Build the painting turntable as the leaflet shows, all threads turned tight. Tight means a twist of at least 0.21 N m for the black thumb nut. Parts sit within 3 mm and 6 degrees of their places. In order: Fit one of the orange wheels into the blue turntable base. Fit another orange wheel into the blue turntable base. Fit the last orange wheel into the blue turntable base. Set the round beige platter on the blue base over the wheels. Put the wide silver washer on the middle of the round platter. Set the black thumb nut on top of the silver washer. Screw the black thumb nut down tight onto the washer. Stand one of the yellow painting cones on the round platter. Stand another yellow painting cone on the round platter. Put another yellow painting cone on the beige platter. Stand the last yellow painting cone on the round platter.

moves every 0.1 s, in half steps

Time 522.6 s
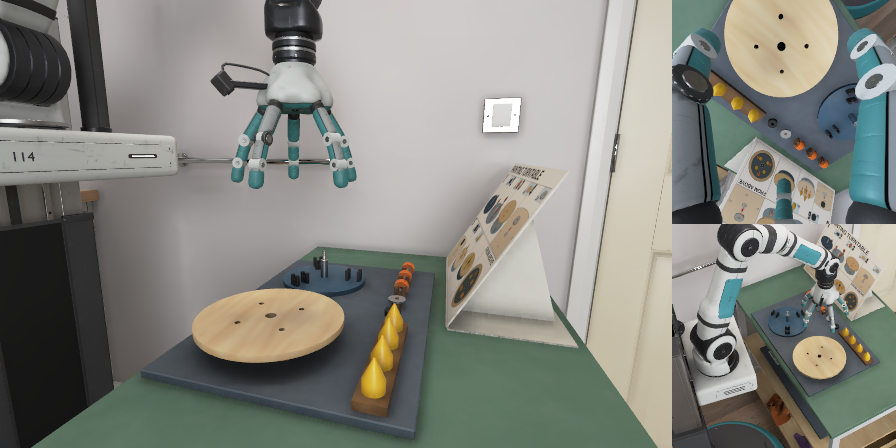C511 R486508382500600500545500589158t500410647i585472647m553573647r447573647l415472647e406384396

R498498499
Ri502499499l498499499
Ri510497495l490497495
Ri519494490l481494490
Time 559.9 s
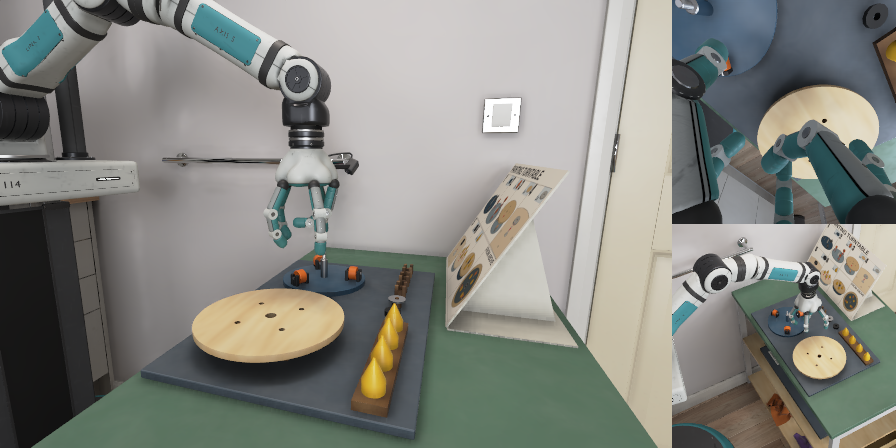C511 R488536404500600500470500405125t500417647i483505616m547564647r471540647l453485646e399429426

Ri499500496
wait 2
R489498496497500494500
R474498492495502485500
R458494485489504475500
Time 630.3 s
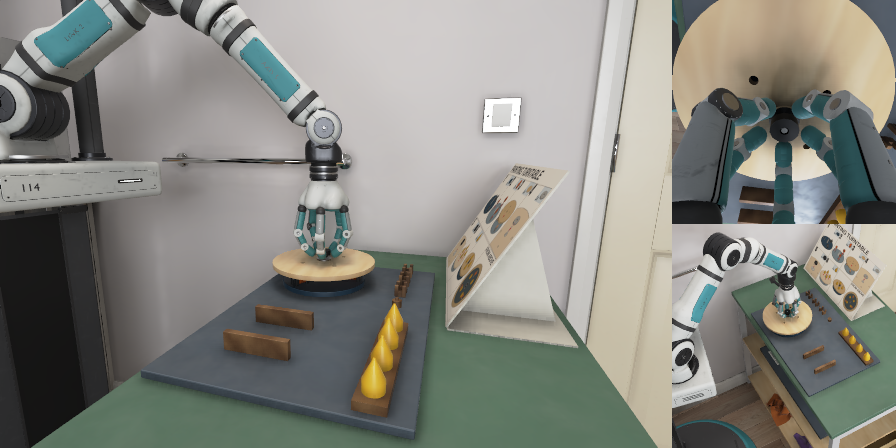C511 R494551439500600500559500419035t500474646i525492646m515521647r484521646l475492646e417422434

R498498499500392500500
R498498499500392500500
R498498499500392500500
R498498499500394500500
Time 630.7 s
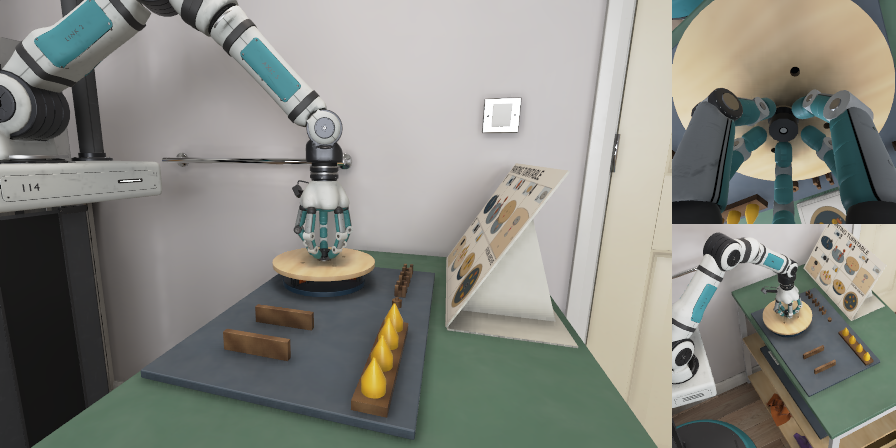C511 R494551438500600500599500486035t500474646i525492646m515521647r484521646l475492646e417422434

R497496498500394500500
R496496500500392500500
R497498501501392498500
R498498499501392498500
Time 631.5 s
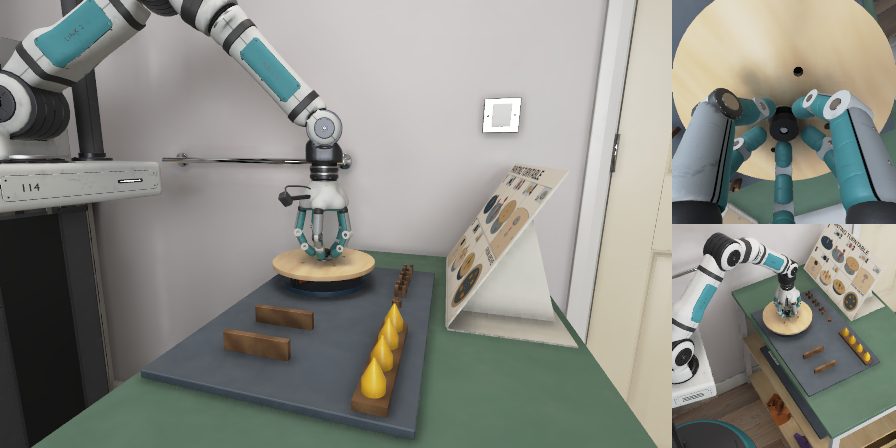C511 R494551438500600500510500599035t500474646i525492646m515521647r484521646l475492646e417422434

R498498499498392499500
R496498500500392500500
R496498500500392500500
R498496499500392500500
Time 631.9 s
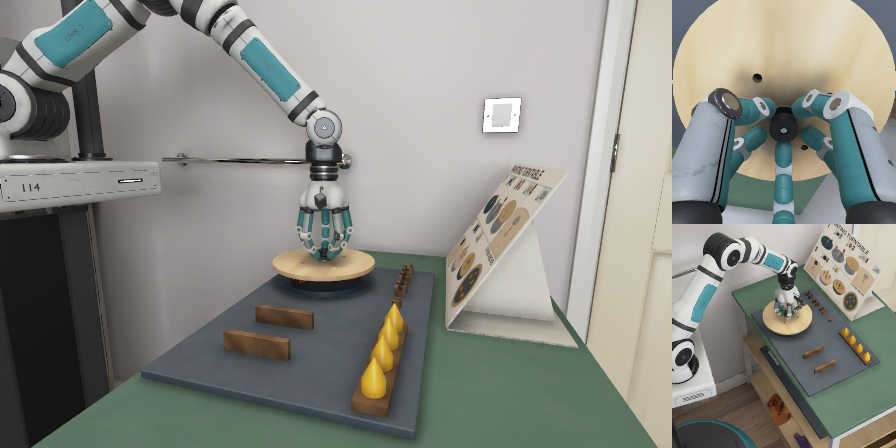C511 R494551438500600500436500577035t500474646i525492646m515520647r484521646l475492646e417422434

R498498499500392500500
R498498499501400498500
R498498499501438498500
R498496499500478500500
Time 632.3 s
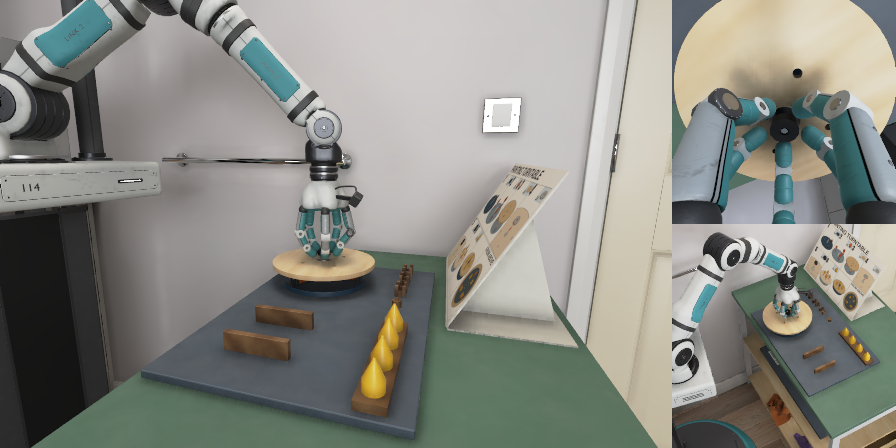C511 R494551438500600500402500520035t500474646i525492646m515520647r484521646l475492646e417422434

hold
R497498501500500500500
Rt500502500i499500500m498498500r501500500l501500500
Rt500505500i496501500m497496500r503497500l504501500
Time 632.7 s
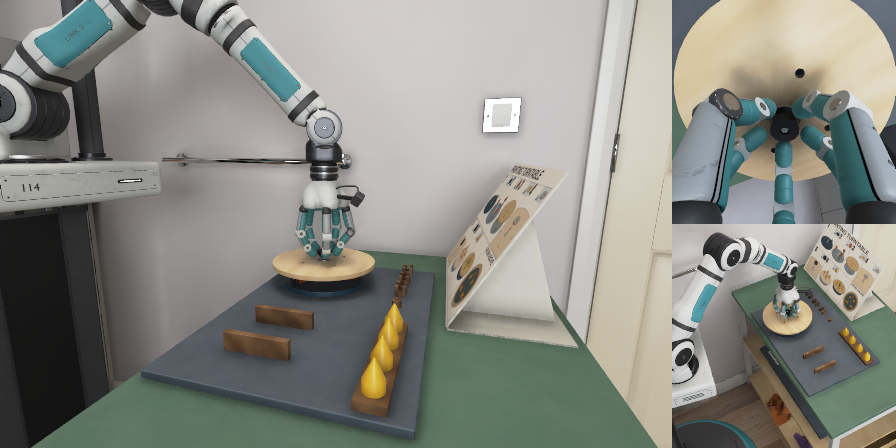C511 R494551439500600500402500519034t500475647i524492646m514520647r485521646l476492646e417422434

R497498498500504500500m497495499
R498498499500512500500t500505500i496501500m497495499r502497500l504501500
R498498499500522500500t500505500i496501500m497496500r503496500l504501500
R498498499500536500500t500505500i496501500m500501500l504501500
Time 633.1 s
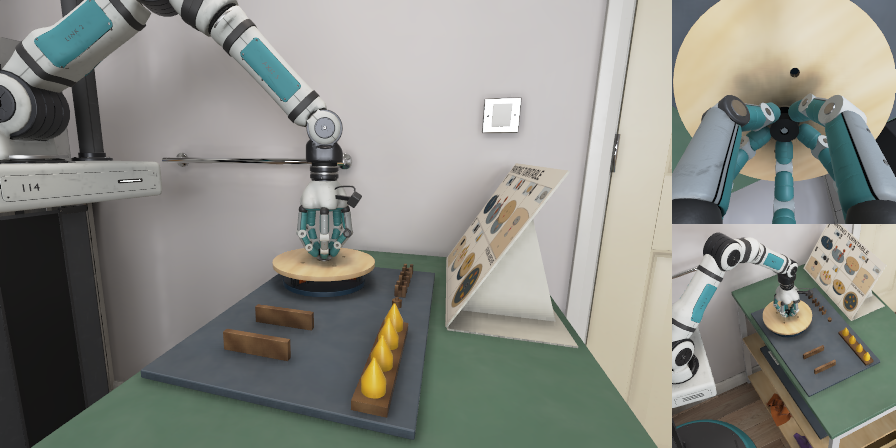C511 R494551438500600500405500530024t500481647i520493647m512516647r488517647l480494647e417422434

R498498499501550498500t500499500i498501500m500501500r503496500l504501500
R498498499501574498500t500503499i497501499m497497498r501497499l502501499
R496498500500594500500t500507496i492503495m492491495r504493495l507502496
R497498498500604500500t500511494i487505492m490487492r507489492l512503493
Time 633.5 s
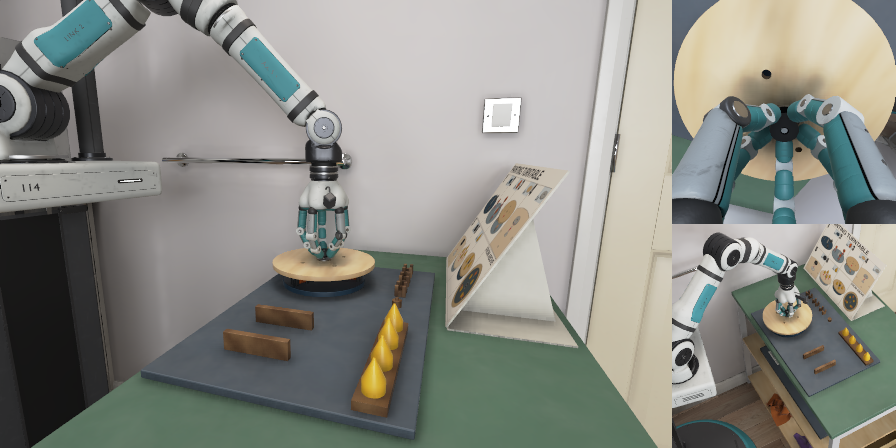C511 R494551438500600500438500578022t500482647i518493646m512515647r489516646l482494646e417422434

R498498499500606500500t500512493i485506491m489486491r509487491l514504491
R497496501500606500500t500511494i486506492r509488492l514504492
R497496501500606500500l514503493
R497496501500606500500m490487492
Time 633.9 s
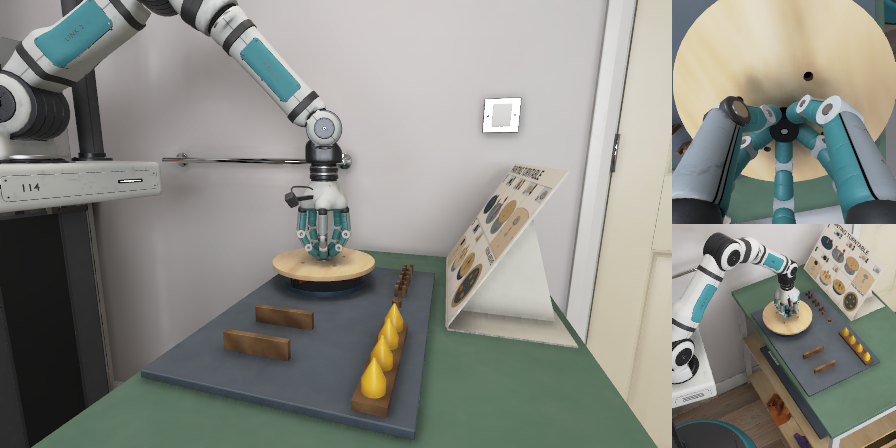C511 R494551438500600500512500599021t500482646i518493646m511515646r489515646l482495646e417422434

R498496499500606500500
R498496499501606498500
R498496499501606498500
R500496500500606500500i487507493
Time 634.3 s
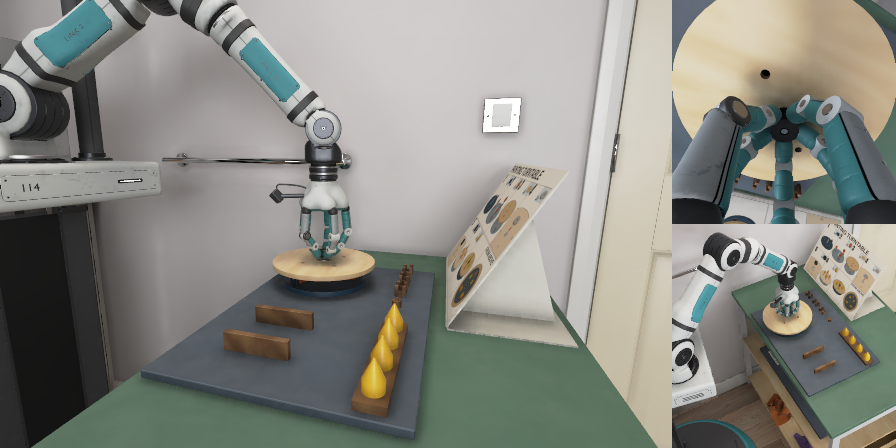C511 R494551438500600500578500562021t500482646i518493646m511515647r489515646l482495646e417422434

R500496500500604500500
R500496500500604500500
R498496499501606498500
R498496499501606498500
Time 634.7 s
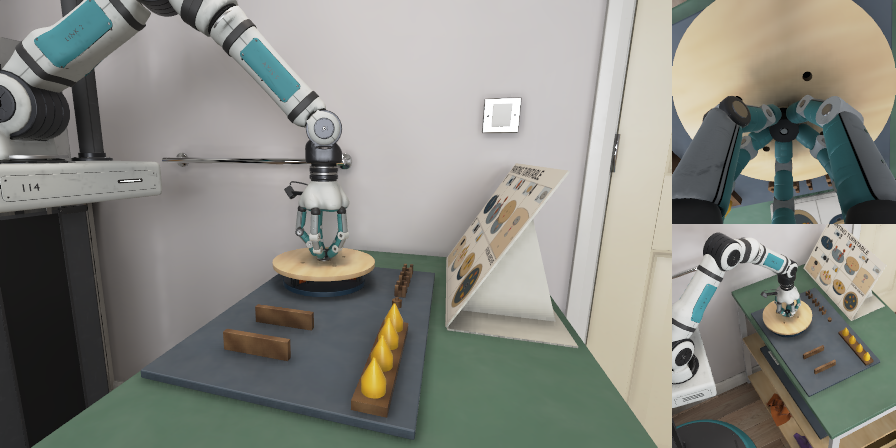C511 R494551438500600500599500489021t500482646i518493646m511515647r488515646l482494646e417422434

R498496499500606500500
R500496500500606500500
R498496499500606500500
R498496499501606498500t500511495i487508493m491487492r510489493l515503492
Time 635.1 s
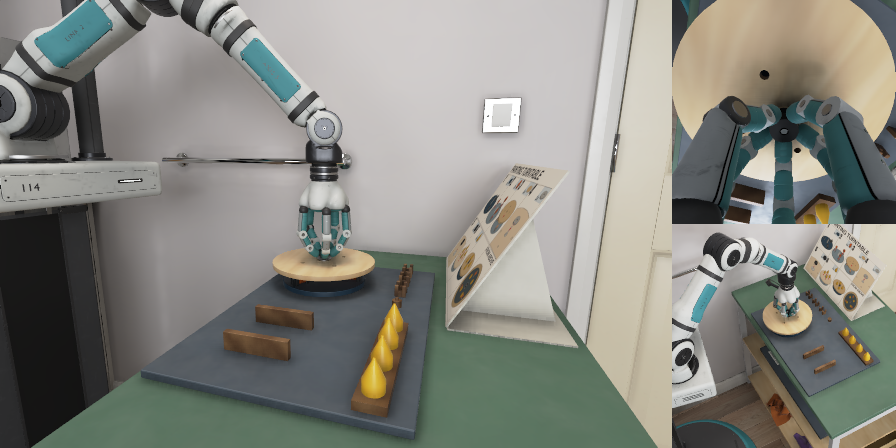C511 R494551439500600500562500422021t500482646i518493646m511515647r488515646l482494646e417422434

R498496499501606498500
R498496499500606500500
R498496499500606500500
R498496499500606500500
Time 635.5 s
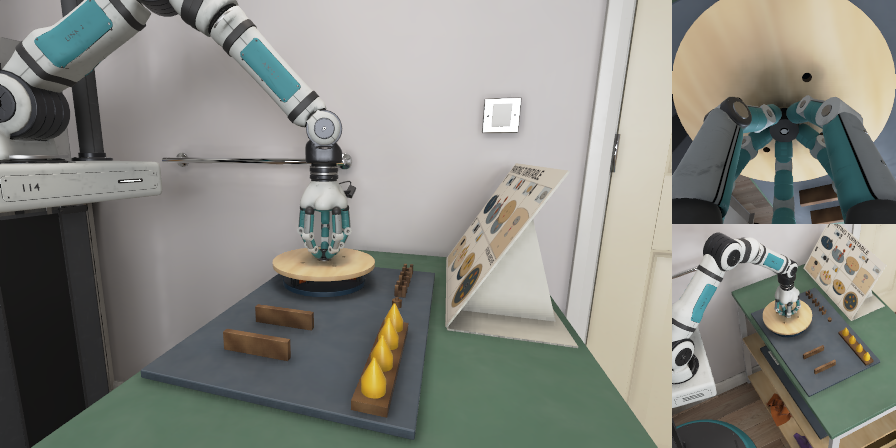C511 R494551439500600500488500401021t500482647i518494646m511515647r488515646l482494646e417422434

R498496499500606500500
R498496499500606500500
R498496499500604500500i487507492m491486491l515502492
R498496499500604500500
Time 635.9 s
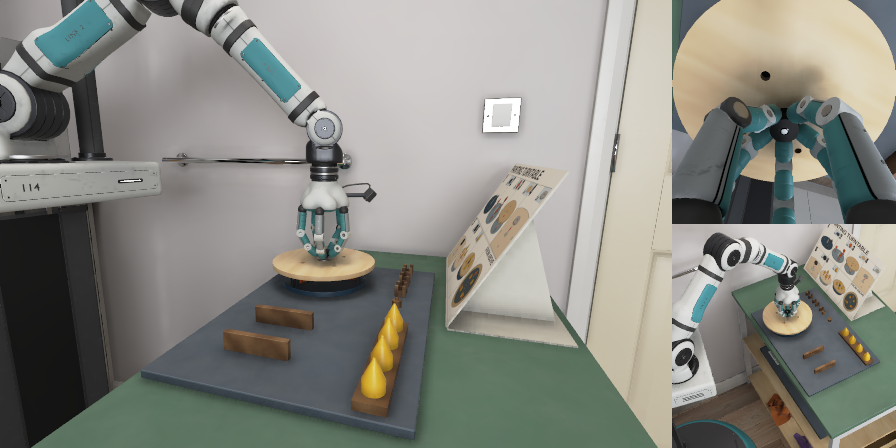C511 R494551439500600500422500438021t500482647i518494646m511515647r488516646l482494646e417422434

R498496499500598500500
R498496499500562500500
R498496499500524500500
Rt500509495i489507493m493488492r509491493l512502493
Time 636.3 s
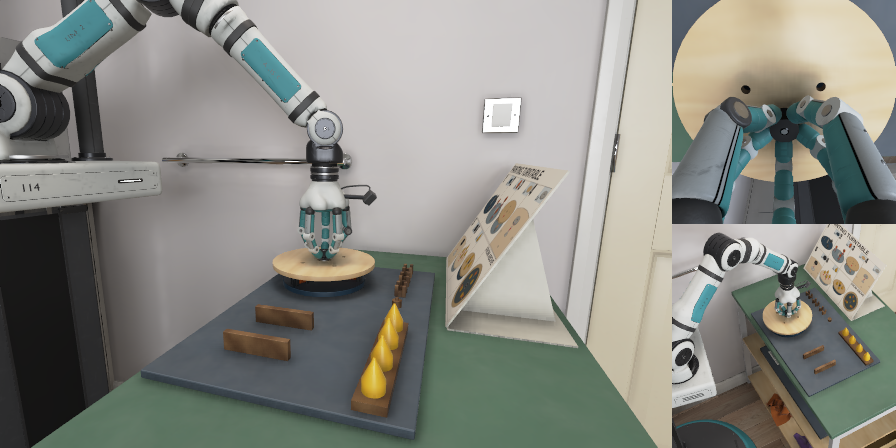C511 R494551439500600500404500471021t500482647i518494646m511515647r488516646l482494646e417422434

Rt500507496i491506495m494489494r508493495l510501495
Rt500506497i493505496m496492496r506494496l508501496
R497496498501498498500t500502499i497501499m498497499r502498499l503500499
Rt500499500i500499500m499500500r499500500l499500500
R498496499500496500500m500500499
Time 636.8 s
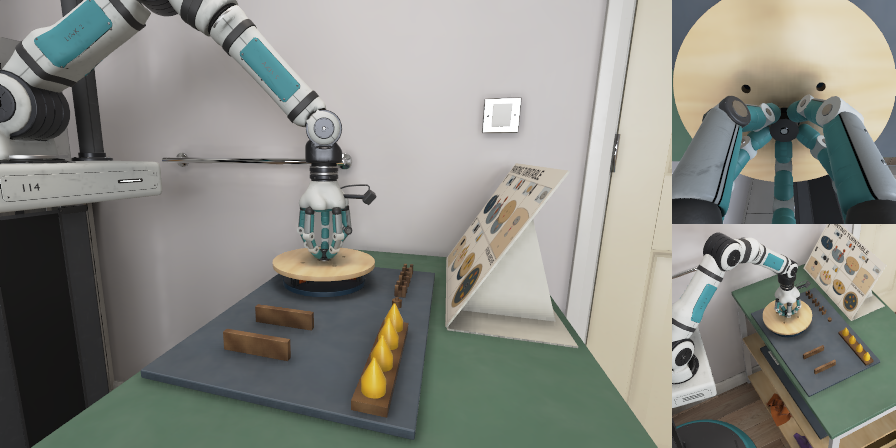C511 R494551438500600500405500470024t500480647i519493647m512516647r487517647l480494647e417422434

R498498499500490500500i501500500m501500500r500501500
R497498501500478500500t500500499m501501499l500500499
R496498500500464500500t500497500i503500500m502502500r499502500l497499500
R497498498500436500500t500493500i505499499m504505499r497505499l495498500
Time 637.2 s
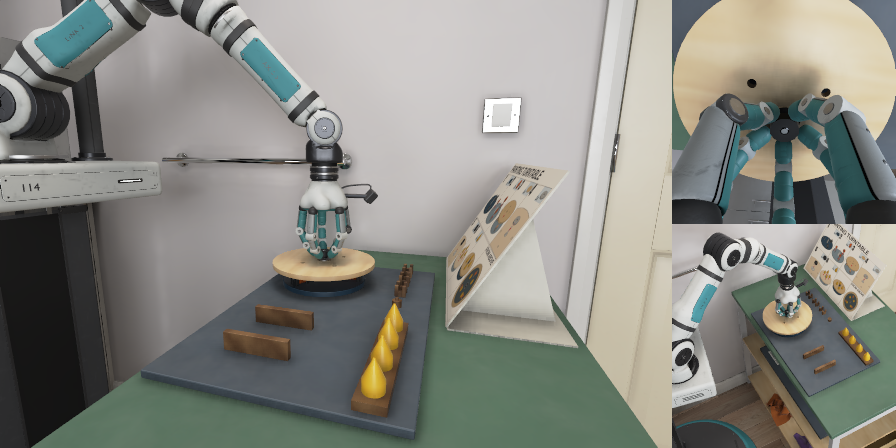C511 R494551439500600500413500450028t500478647i521493647m513518647r486518647l479494646e417422434

R498498499500408500500t500493500i504499500m503504500
R498498499500394500500t500497500m502502500r499502500l498499500
R497498501501392498500
R496498500501392498500
